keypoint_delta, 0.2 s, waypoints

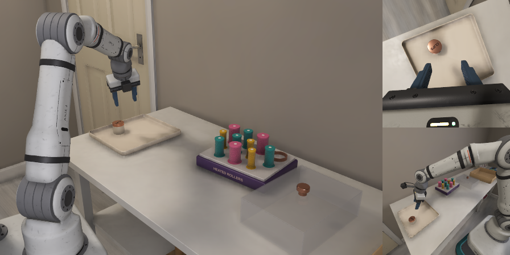R -253 517 1448, -4 92 39, 91 -13 40, 59. Camera 676, 0 40 92, 100 1 0

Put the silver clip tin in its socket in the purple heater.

R474532518479481529488498509
